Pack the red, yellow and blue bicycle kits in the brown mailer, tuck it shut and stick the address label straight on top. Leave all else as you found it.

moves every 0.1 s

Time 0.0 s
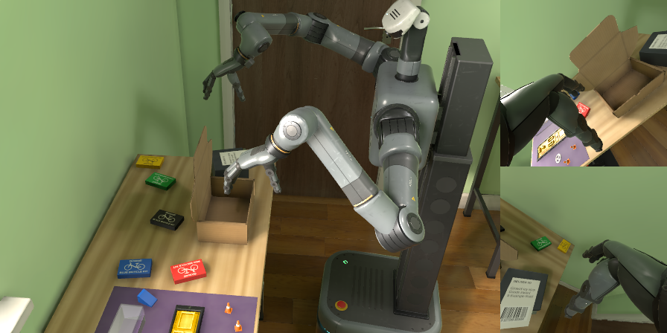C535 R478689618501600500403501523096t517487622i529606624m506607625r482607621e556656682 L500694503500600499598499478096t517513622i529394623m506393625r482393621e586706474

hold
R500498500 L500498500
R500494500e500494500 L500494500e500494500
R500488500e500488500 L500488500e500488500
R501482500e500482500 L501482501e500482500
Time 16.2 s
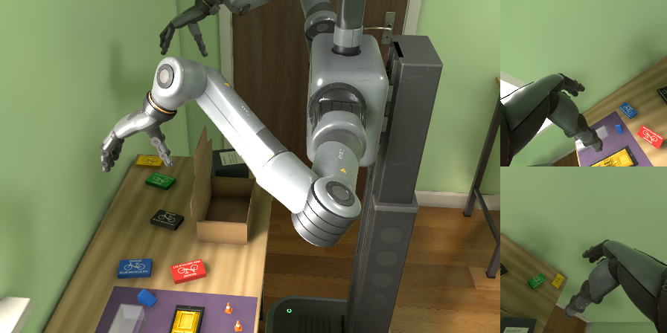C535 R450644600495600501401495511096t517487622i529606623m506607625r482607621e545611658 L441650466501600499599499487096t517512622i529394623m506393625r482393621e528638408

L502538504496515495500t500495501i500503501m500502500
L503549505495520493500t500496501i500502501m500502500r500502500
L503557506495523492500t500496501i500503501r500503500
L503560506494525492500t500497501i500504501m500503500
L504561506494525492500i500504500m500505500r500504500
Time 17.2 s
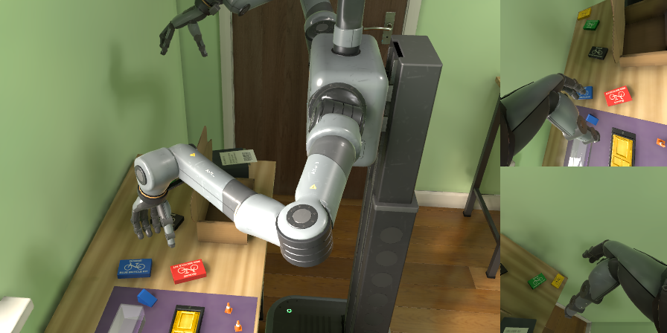C535 R450644600495600501401495511096t517487622i529606623m506607625r482607621e545611658 L445710472516594471553467422080t517501623i528404624m506405624r483405621e520653412

L515554518507518500500t499499500i500503500m500502500
L519550522512515504500i500501500
L520543524517510507500m500501500
L519534523518506508500
L515524518515503506500
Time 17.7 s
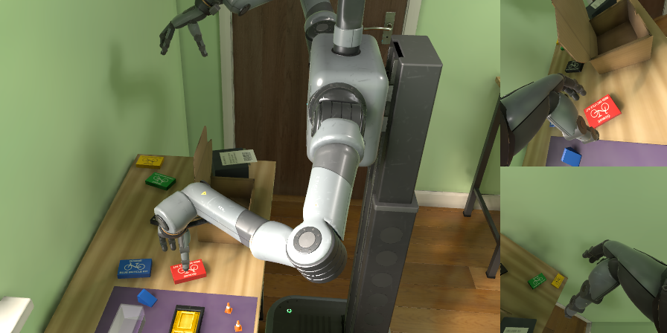C535 R450644600495600501401495511096t517487622i529606623m506607625r482607621e545611658 L454735484504600491533490406076t517500623i528407625m506407624r483407621e528666414

L509515512510502504500
L504508506
hold
hold
hold
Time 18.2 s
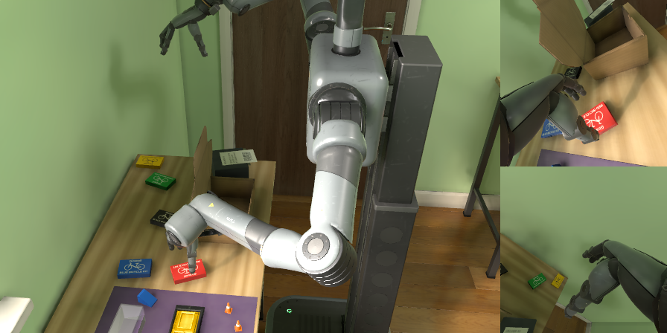C535 R450644600495600501401495511096t517487622i529606623m506607625r482607621e545611658 L457740487500600500531500405076t516500623i528407625m506407624r483407621e532668414

L501510495
L502521491
L502524494
L501521498t500496500i500503500m500503500r500503500
L500513500t500490500i499508500m500509500r501508500
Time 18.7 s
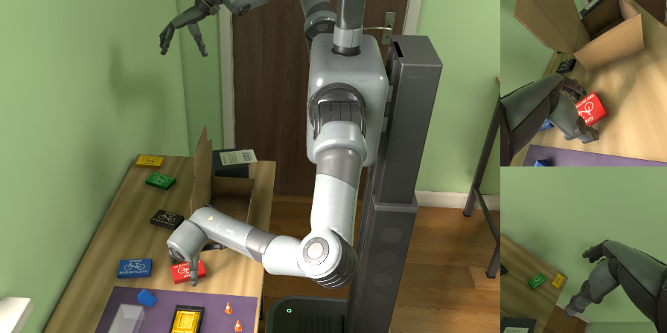C535 R450644600495600501401495511096t517487622i529606623m506607625r482607621e545611658 L457749485500600500531500405073t517498623i528409625m506409624r483409621e533672416

Lt500487500i499512500m500512500r501512500
L501503500500500500500t500487500i499512500m500512500r501512500
Lt501488500i499512500m500512500r501512500
Lt501488500i500505500m500506500r500505500
Lt501500500i500501500m500499500r500501500
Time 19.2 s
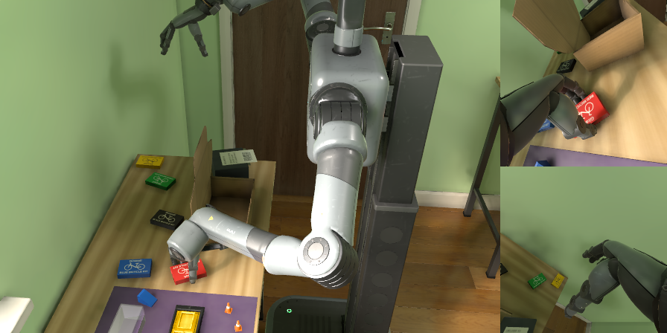C535 R451644600495600501401495511096t517487622i529606623m506607625r482607621e545611658 L457749485500600500531500405053t516490623i526421625m506421625r485423621e533672416

Lt501494500i500503500m500500499r500501500
Lt501487499i500506499m500503499
Lt501482499i499508499m500505500r500502500
Lm500504500
Lt501482498i499509499m500505499r500503499
Lt501482498i499510499
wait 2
L501489499501501500500
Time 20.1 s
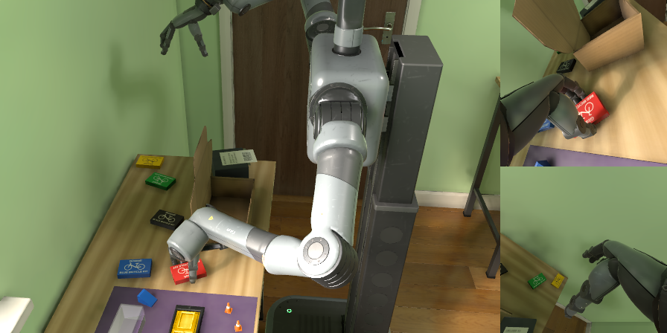C535 R451644601495600501401495511096t517487622i529606623m506607625r482607621e545611658 L457749485500600500531500405050t516489624i526423625m506423624r485423621e533672416

L504474499502502500500
L516463498506506501500
L531462499510512502500
L543466504512519502500
L548471513512524502500
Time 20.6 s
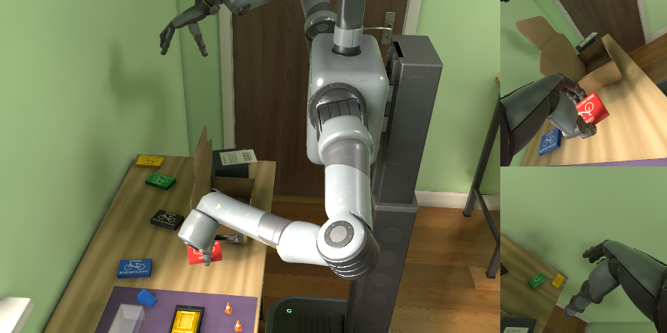C535 R451643600495600501401495511096t517487622i529606623m506607625r482607621e545611658 L472731486499599515509515402050t516489624i526423625m506423624r485423621e540658409

L539475528506526501500
L526478543499525500500
L515484554494518500500
L509490559493508500500
L506496559494498500500
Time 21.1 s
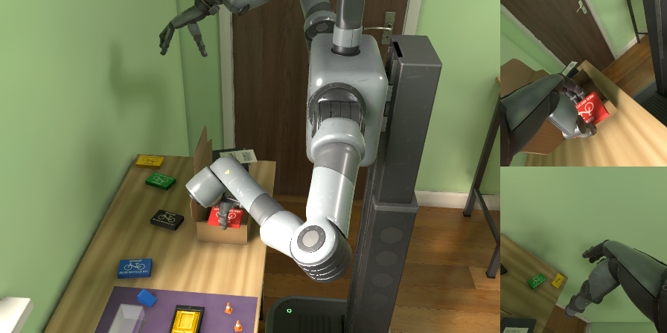C535 R450644601495600501401495511096t517487622i529606623m506607625r482607621e545611658 L483722511502600509480509402050t516489624i526423625m506423624r485423621e529664413

L503499558495492500500
L502501557495489500500e475546536
L500503555495488501500
L500503545497489501500
L500502532498492501500
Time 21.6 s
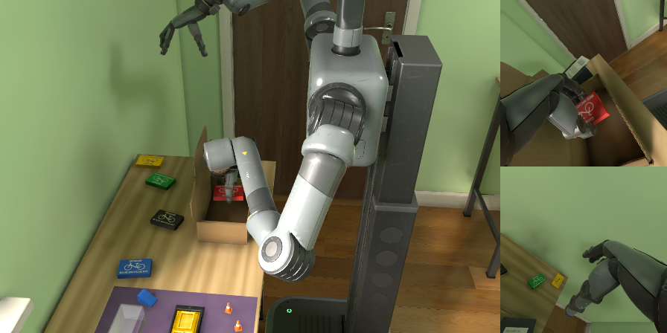C535 R450644601495600501401495511096t517487622i529606623m506607625r482607621e545611658 L483723538500600500499500400050t516489624i526423625m506423624r485423621e515685431

L501501516499495500500
hold
hold
hold
hold
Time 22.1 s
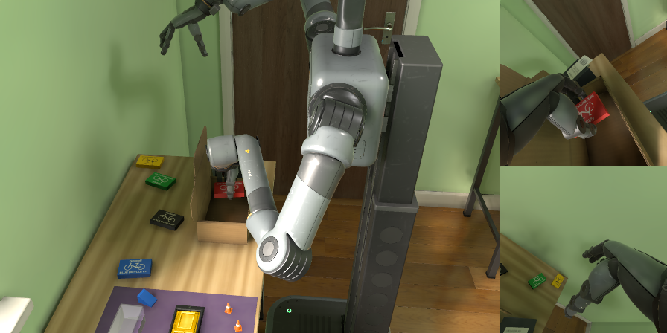C535 R450644600495600501401495511096t517487622i529606623m506607625r482607621e545611658 L483724540500600500502500400050t516489624i526423625m506423624r485423621e514688435

hold
L499513500
L499526500
L499535499
L499538499
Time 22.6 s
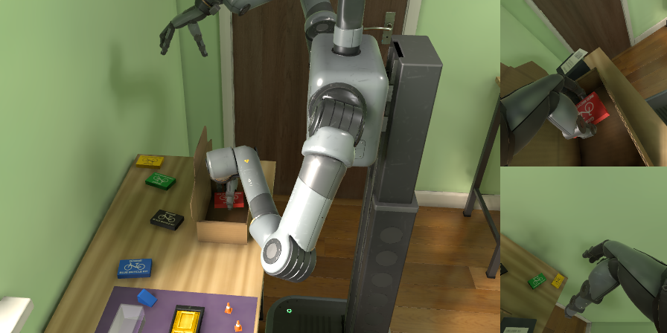C535 R450644600495600501401495511096t517487622i529606623m506607625r482607621e545611658 L483735540501600500502500400050t516489624i526423625m506423624r485423621e517689435

L499536500
L500530500
L500522500500500501500
L501515500t500486499i500507499m500504500r500501500
Lt500495500i500502500m500501500
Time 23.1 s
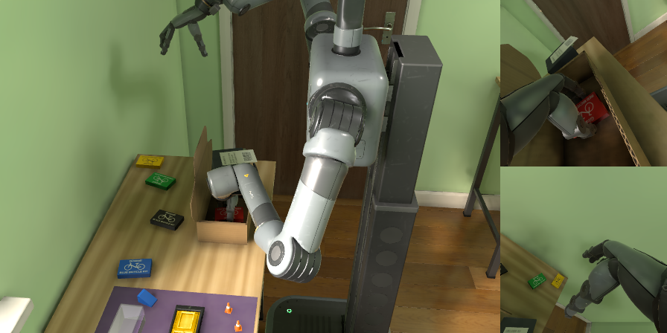C535 R450644600495600501401495511096t517487622i529606623m506607625r482607621e545611658 L483748540500600500502500400050t516489624i526423625m506422625r485423621e520692437

L500502499t500501500i500499500m500499500r500499500
Lt500501500i500499500r500499500
L500500500t500502500i500498500m500498500r500498500
Lt500502500i500498500m500497500r500497500
Lt501505500i501493500m500493500r499493500
Lt501506500i501490500m500491500r499490500
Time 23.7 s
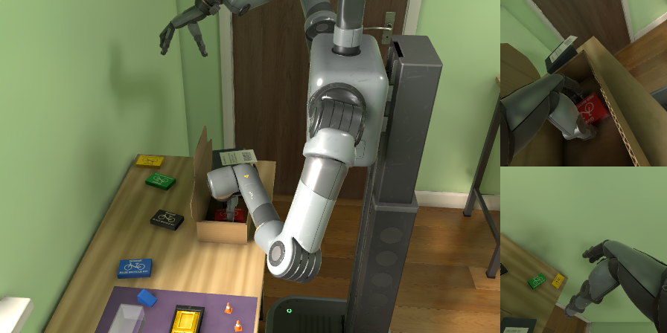C535 R450644600495600501401495511096t517487622i529606623m506607625r482607621e545611658 L483748540500600500502500400057t516493624i527420625m506419624r484420621e520692437

Lt501503500
Lm500496500
Li500499500
hold
hold
R495510502501495498500t500503501i500499501m500499500r500499500 L500490500
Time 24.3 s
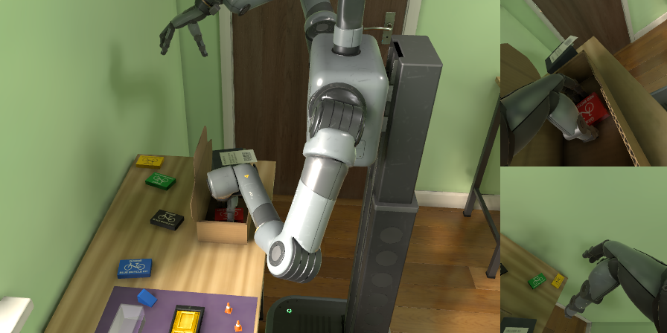C535 R450644601495600501401495510096t517487622i529606624m506607625r482607621e545611658 L483748540500600500502500400070t517497624i527410625m506411625r484411621e520692437

R488521503501490495500t500511503i500494502m500496501r500495500 L501479500
R480535506502484492500t500504501i500496501m500495500 L502466500
R474545507503478490500t500513503i499488502m500494500r501494500 L502456498
R470552508503475489500t500501500i500498500m500500499r500499500 L502452492500502499500
R469556508503473488500t500502499i500498499m500496500r500495500 L500455482500505500500m500499500r500499500
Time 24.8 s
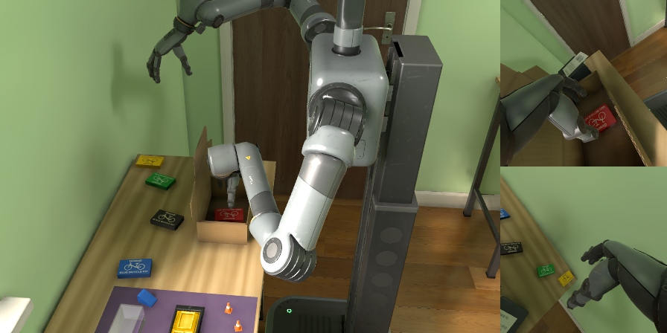C535 R438666605511599506404513474085t517498625i528597625m506602624r483600621e534619658 L484726538500600500500500400070t517497624i527410625m506411625r484411621e516687433

R470557508504472489500i500499499m500495500r500495500 L496473464499509500500e501471473
R471556507503472491500t500501499i500497499 L493490449499512500500t500501500i500499500m500498500r500498500e510464466
R474557507502472495500t500502500i500497500m500495500r500496500 L491500441499514500500m500499500e514459465
R477558506500472500500t500509501i500495501m500498500 L490503439499515500500t500502500i500498500m500499500
R480559507497472504500t500502500i500499500m500498500e483527490 L490504439498515500500t500501500m500499500r500499500
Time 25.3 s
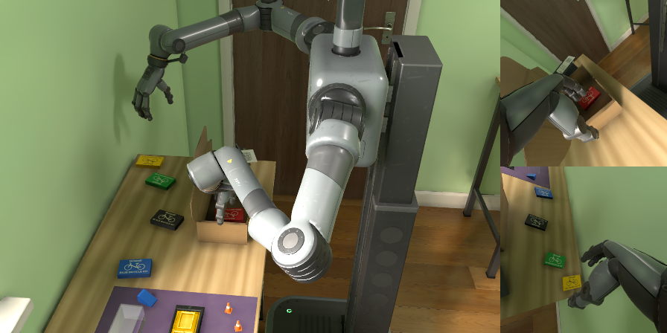C535 R424697608515597517432523430074t517503624i528591625m506595625r483593621e515634652 L480722510499600499476499403073t517498624i528409625m506409625r483409621e521668417

R481560508495471507500t500505500i500497500m500498500e485529489 L489504440498515500500t500501500m500498500r500499500
R483560508494471510500t500497500i500502500 L488504441499514500500t500501500r500499500
R484560507493472511500t500497500m500499500 L484503442499512500500i500499500r500499500
R484554506493474510500 L473499448501505500500t500501500
R486547505494477509500 L460495458503496499500
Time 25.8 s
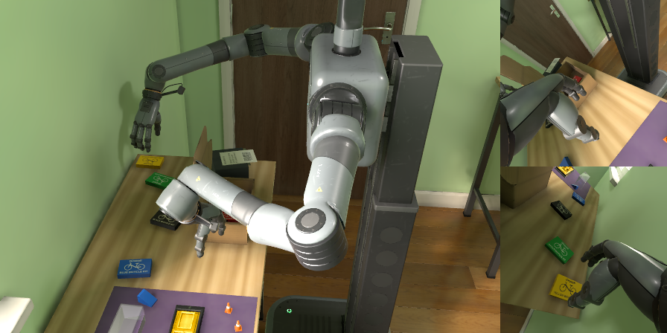C535 R414728612493600506472504404076t517501624i528593625m506593625r483593621e506653644 L469722481498600500459499409075t517499624i528408625m506407625r483408621e526653410

R490535505496483507500 L450492474505487498500
R493523504498489505500 L445490490506481498500
R497511502 L443490501507477498500
R499503501 L444494506506477499500
R500499501500500500500 L446507510502480499500
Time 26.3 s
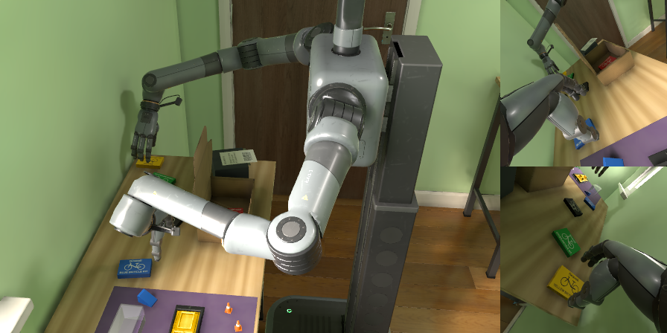C535 R412737613486599502486500401076t517501624i528593625m506593625r483593621e501660636 L440718479500599511494511401075t517499624i528408625m506407625r483407621e517661415

L450521515499484499500
L458534518495490500500
L468540518492496501500
R500500501 L479534515493499501500
L488524511495500501500
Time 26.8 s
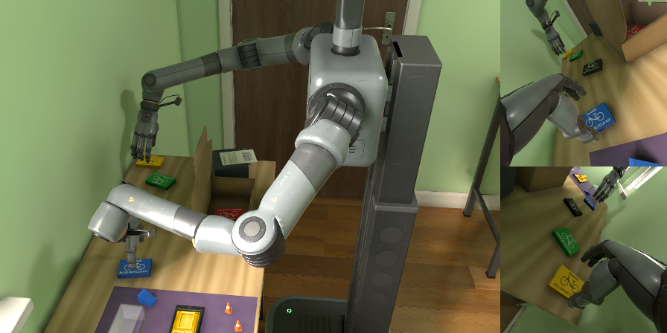C535 R411737613486599502486500401076t517501624i528593625m506593625r483593621e501660635 L422735487501600502506502400075t517499624i528408625m506407625r483407621e502672429

L495513505
hold
L500501499499500501500
hold
hold
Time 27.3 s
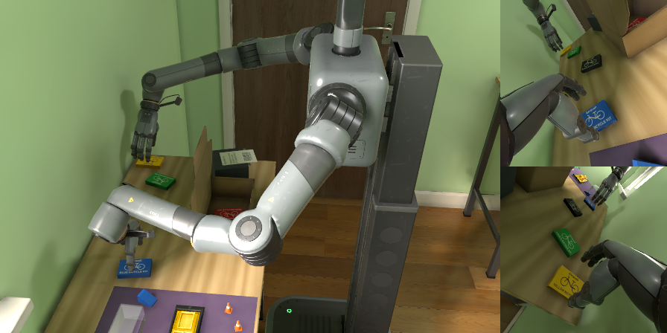C535 R412737613486599502486500401076t517501624i528593625m506593625r483593621e501660635 L421737488500600500506500400075t517499624i528408625m506407625r483407621e500673432

R500508500
R500516500
R500520500
R500520500
R500518500
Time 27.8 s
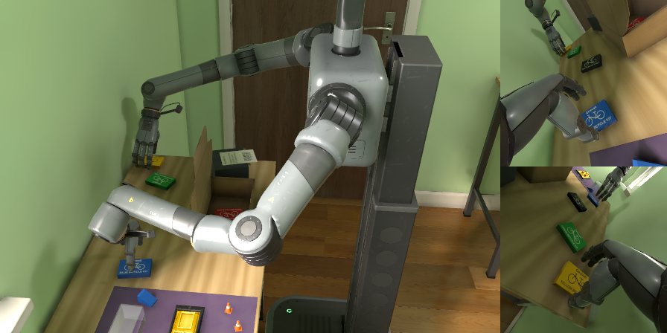C535 R412746613486599502486500401076t517501624i528593625m506593625r483593621e499664631 L421737488500600500506500400075t517499624i528408625m506407625r483407621e500673431

R500515500t500501500i500499500m500497500r500497500
R500509500t500507500i499493500m500492500r501492500
Rt500510500i499490500m500488500r501488500
Rt500510500i499489500m500488500r501488500
Rt500509500i499489500m500488500r501488500
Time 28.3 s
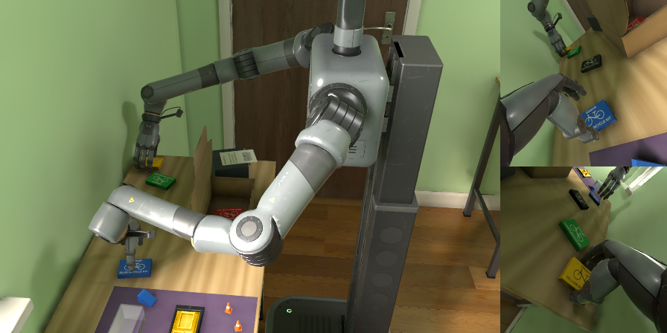C535 R412749613486599501486499401056t517510624i527586625m506580625r485579621e498666628 L421737488500600500506500400075t517499624i528408625m506407625r483407621e500673431

Rt500509500i499489500m500495500r500495500
Rt500497500i499489500m500501500r500495500
Rt500500499i500501499m500498499r500499500
Rt500507499i500501500m500495499r500498500
Rt500514499i500496500m500494499r500498499
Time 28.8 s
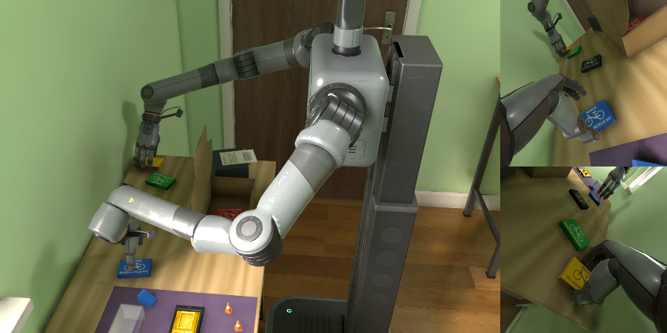C535 R411749613486599501486499401052t517511624i527581625m506578625r485576621e498666628 L421737488500600500506500400075t517499624i528408625m506407625r483407621e500673431

Rt500515499i500493500r500497499
Rt500516499i499490499m500491499
Rt500516498m500490498
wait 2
R501488502e504491512
R504473501
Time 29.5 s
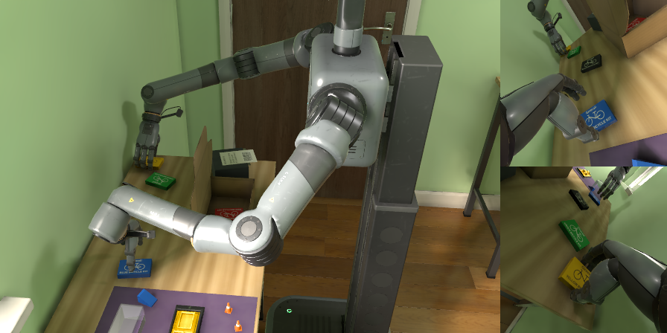C535 R412748613486599501486499401050t517512624i526579625m506577625r485575621e498665630 L421737488500600500506500400075t517499624i528408625m506407625r483407621e500673431

R516463497498500499500
R533463493495500498500
R546468490493501497500
R553474488492501496500e543480537
R556478487491501495500e542479531
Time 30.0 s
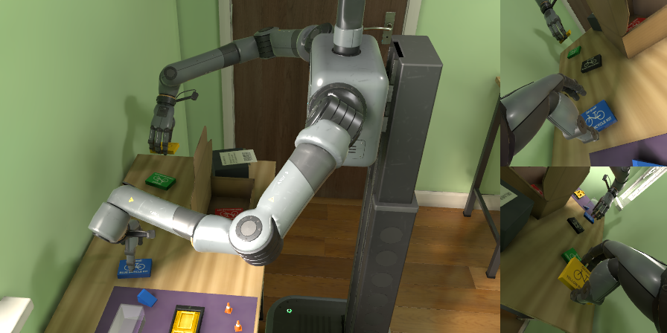C535 R430729609489599494484492402050t517511624i526579625m506577625r485574621e517655650 L421737488500600500506500400075t517499624i528408625m506407625r483407621e500673432

R557480487491500495500e541479525
R557481487491497496500e539479520
R558483488492495496500e537478516
R560487490493491497500e534479512
R560489492494486498500e528478508
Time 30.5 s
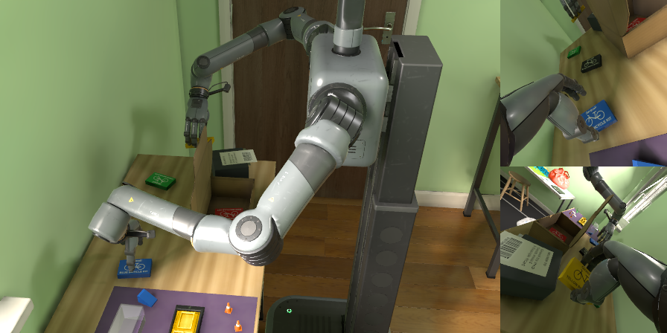C535 R461720601496598480490479403050t517511624i526579625m506577625r485574621e537643661 L421737488500600500506500400075t517499624i528408625m506407625r483407621e500673432

R560492493495483498500
R558495491496482498500
R553498480498484499500
R543500467501489499500
R524503456504498499500
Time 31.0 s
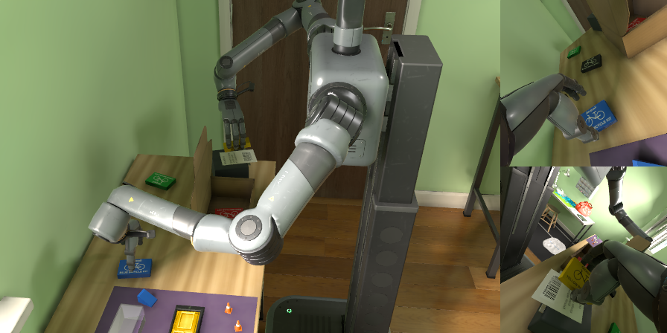C535 R490718592505597476517476404050t517511624i526579625m506577625r485574621e547634662 L421737488500600500506500400075t517499624i528408625m506407625r483407621e500673432

R506505448506506499500
R494505445507511500500
R489505445507513501500e473525494
R488505444507514501500e468531490
R488505444507514501500e468543484
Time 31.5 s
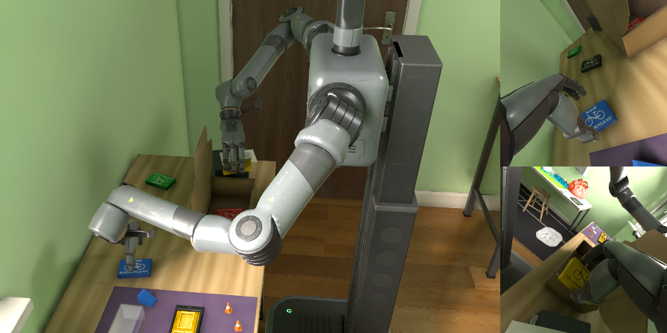C535 R488721563503599488499488401050t517511624i526578625m506577625r485574621e535647659 L421737488500600500506500400075t517499624i528408625m506407625r483407621e500673432

R488506445507514502500
R488506448507513502500
R490504458506511502500
R493503470504508501500
R496502485502505501500
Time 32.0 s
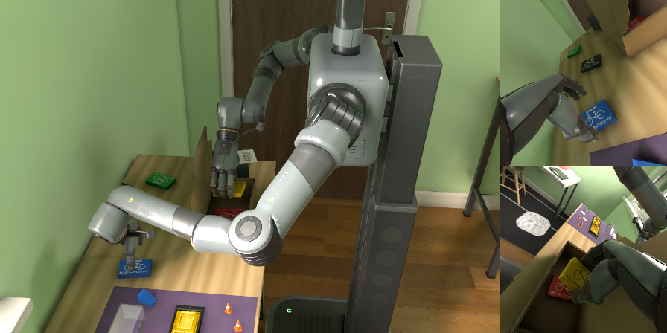C535 R483723539500600499479500402050t517511624i526578625m506577625r485574621e520670646 L421737488500600500506500400075t517499624i528408625m506407625r483407621e500673431

hold
R500501501
hold
hold
hold
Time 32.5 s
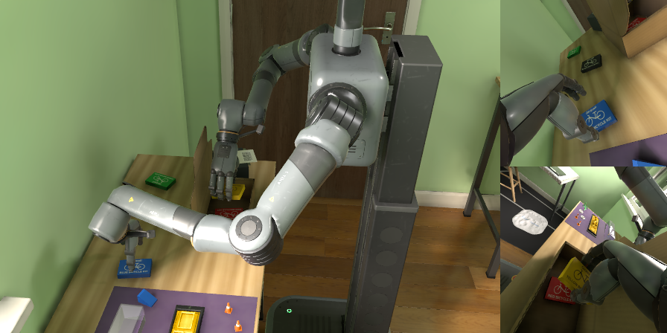C535 R482724538500600500477500403050t517511624i526578625m506577625r485574621e520671645 L421737488500600500506500400075t517499624i528408625m506407625r483407621e500673432

R500511500501500502500
R501522501501500505500
R502530501501500507500
R502532501502500508500
R501529500501500507500
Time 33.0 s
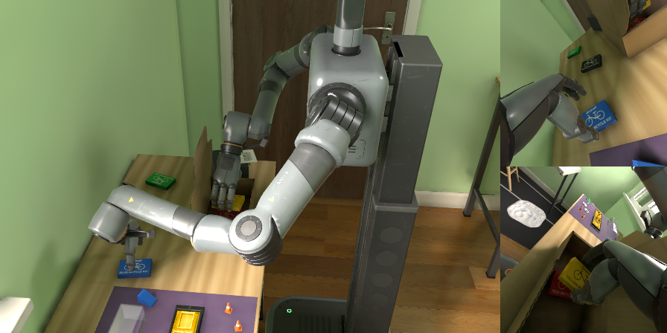C535 R482735539491600502477500403050t517511624i526578625m506577625r485574621e525678643 L421737488500600500506500400075t517499624i528408625m506407625r483407621e500673432

R501524500501500505500
R501517500
R500511501t500513499i500495499m500493498r500499500
R500506500t500504500i500498500m500498500r500499500
R500502500t500499500i500501500m500501500r500501500
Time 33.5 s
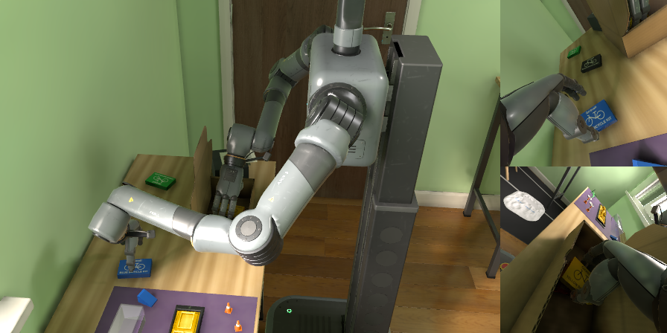C535 R482744539486599503477500403051t517511624i526579625m506577625r485574621e528682641 L421737488500600500506500400075t517499624i528408625m506407625r483407621e500673432

Rt500499500i500501500r500502500
Rt500499500i500502500m500502500r500503500
Rt500498500i500503500m500503500r500503500
Rt500495500i501506500m500507500r499507500
Rt500494500i501508500m500510500r499512500
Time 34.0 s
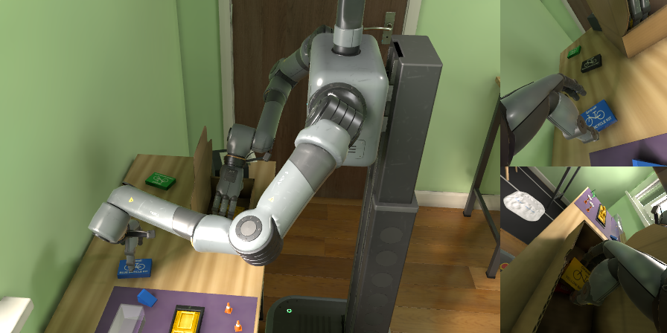C535 R482744539486599503477500403059t517507624i527583625m506582625r485579621e528682641 L421737488500600500506500400075t517499624i528408625m506407625r483407621e500673432

Rt500496500
Rt500499500m500504499
hold
hold
R500490500500500499500 L500508500
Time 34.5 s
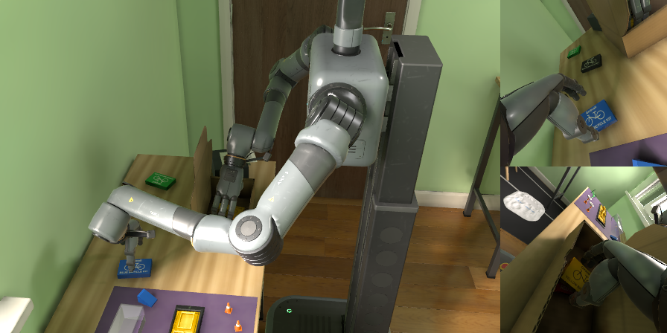C535 R482744539486599503477500403069t517504624i527589625m506590624r484589621e528682641 L421737488500600500506500400075t517499624i528408625m506407625r483407621e500673432

R501479500499500498500 L500516500500501500500
R501465500499499495500 L501520500
R502457504498498491500t500503500i500497500m500497500r500497500 L500520500500501500500
R505462515498491491500t500505500i500495500m500495500r501494500 L500519499
R509473529498484493500t500507500i499493500m500493500r501492500 L501516500500501500500t500497500i500501500m500503500r500503500e497503504
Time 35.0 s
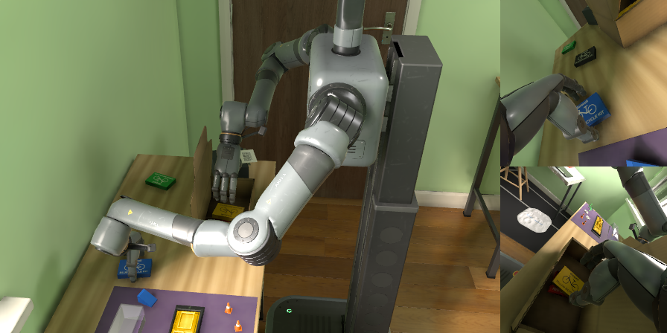C535 R484725543497600500486499401062t517507624i527585625m506586624r484585621e523670647 L421748488500600500505500400075t517499624i528408625m506407625r483408621e499676435

R510488541498479495500t500511500i499489500m500489500r501489500 L501509500t500492500i499507500m500508500r501509500
R509499549498479498500t500511500i499488500m500488500r501488500 Lt500488500i499510500m500512500r501512500
R504503555497485499500t500510500i499489500m500488500r501490500 Lt500488500i499510499m500512500r501512500
R500502559497493499500t500509500i500495500m500495500r500496500 Lt500488500i499510500m500512500r501511500
R496500561498501499500t500503500i500496500m500496500r500497500 Lt500489500i499511500m500505500r500505500
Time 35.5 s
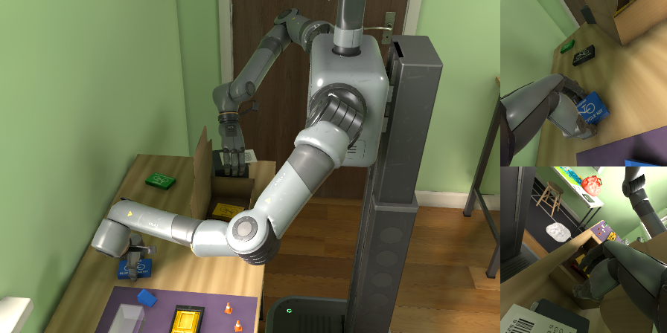C535 R488724571500600495511495401033t517522624i526571625m506571624r485571621e532646659 L421749488500600500504500400052t517490624i527420625m506422625r485423621e499676435

R494497561498507499500t500503500 Lt500501500i500505500m500499500r500499500
R495494559500510499500t500502499i500497499 Lt500498500i500501500m500501500r500501500
R498491552503510499500t500502500i500499500 Lt501492499i500503499m500503499
R501489538505509500500 Lt501484499i500506499m500505499
R502489523505506500500 Lt501482498i499508499r500502500
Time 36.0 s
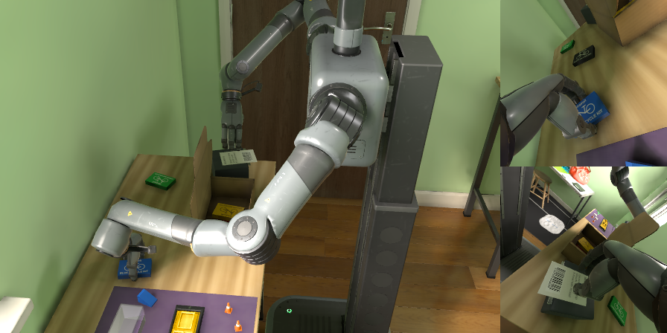C535 R487720597499600498494498400028t517524624i525568625m506569624r485569621e548627662 L421749488500600500504500400051t517490623i526422625m506423624r485423621e499676435

R502493510503503499500 Lt501482498i499509499m500506499r500503499
hold
R499500501
Lr500502500
L501500500
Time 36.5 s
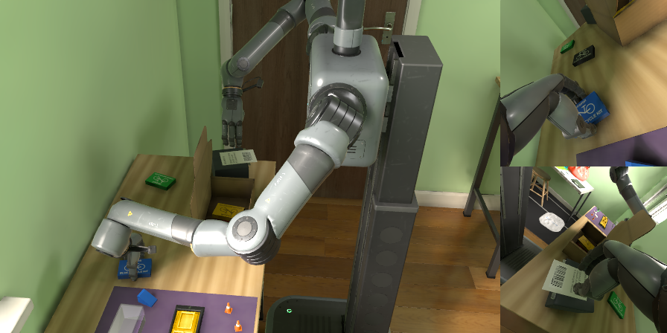C535 R487718599500600499493499400028t517524624i525568625m506569624r485569621e550624661 L421749488500600500504500400050t516489623i526423625m506423624r485424621e499676435

L501489499
L504475498501501500500
L519468495505505500500
L537470491509509500500
L550478489511512499500
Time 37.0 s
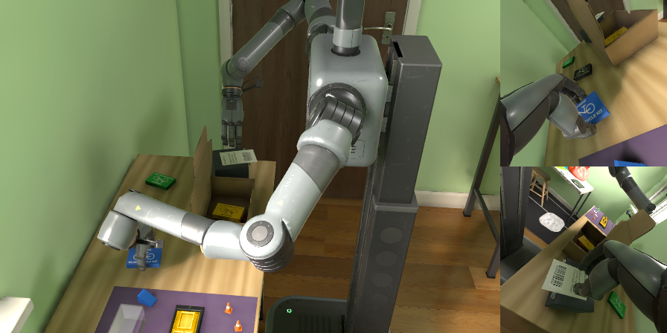C535 R487718599500600499493499400028t517524624i525568625m506569624r485569621e550624661 L432736485500600508495508400050t516489623i526422625m506423624r485424621e505672427

L556484490511513499500
L558484493508514498500e534484476
L558482496505514498500e531479478
L557480499504514498500e529476480
L557479502503513499500
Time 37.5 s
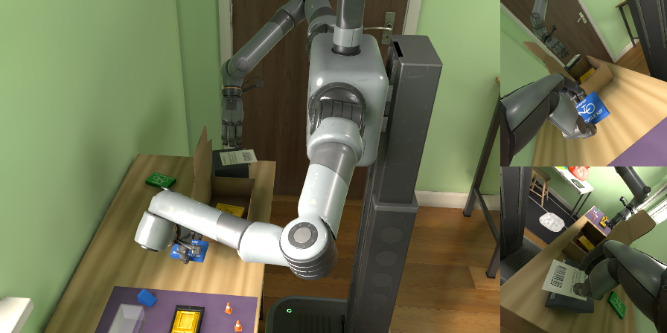C535 R487718599500600499493499400028t517524624i525568625m506569624r485569621e550624661 L463726483505598519471520406050t516489623i526422625m506423624r485424621e523663414

L554480512501510499500
L547484525499506499500
L533490539497499499500
L519497549496493500500
L509501554495490500500
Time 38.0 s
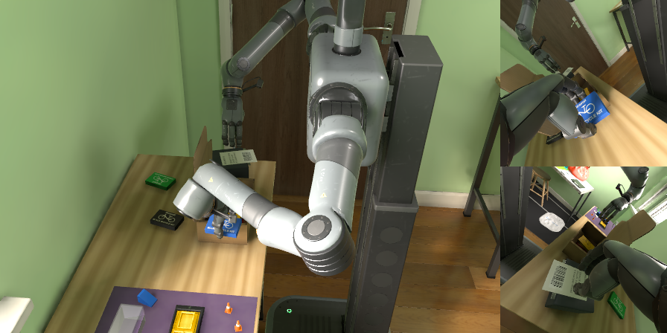C535 R487718598500600500493500400028t517524624i525568625m506569624r485569621e550624661 L481721498506599515469516406050t516489623i526422625m506423624r485424621e529656410

L504502556495488500500
L502502556495488501500
L502503556495488502500
L501503556495488502500
L501503554495488502500
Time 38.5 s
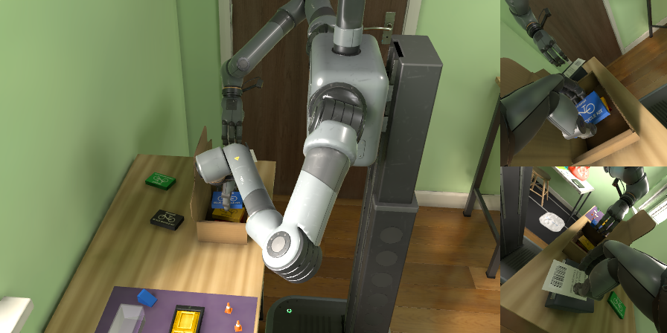C535 R487718598500600500493500400028t517524624i525568625m506569624r485569621e550624661 L482723530502600504492504400050t516489623i526422625m506423624r485424621e517675422

L501502544496490502500
L501502530497493501500
L501501515498496501500
L500501504
hold
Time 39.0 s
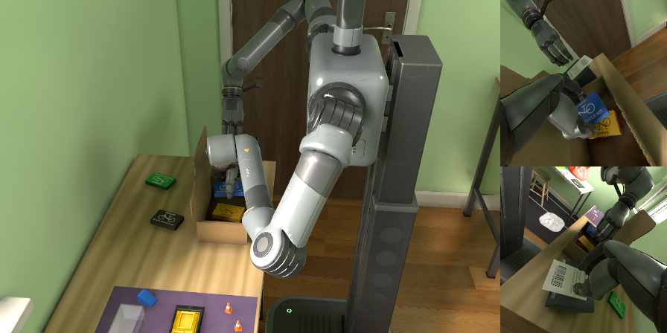C535 R487718599500600500493500400028t517524624i525568625m506569624r485569621e550624661 L483724541500600500502500400050t516489623i526422625m506423624r485424621e511685434

L500500499501500500500
L500500500
hold
L500502500
L500513499
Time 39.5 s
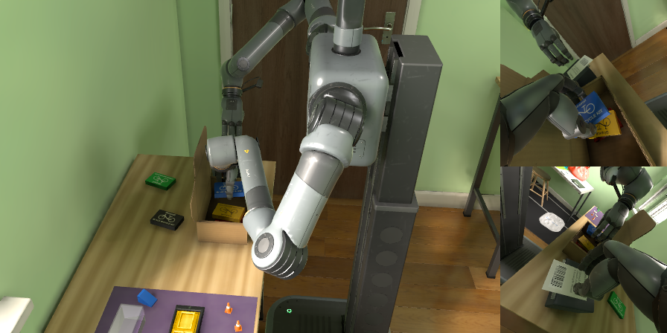C535 R487718599500600499493499400028t517524624i525568625m506569624r485569621e550624661 L483724541500600501502501400050t516489623i526422625m506423624r485424621e512685434

L499526499
L499532499
L500531499
L501524499
L501516499t502487499i500507499m500505499
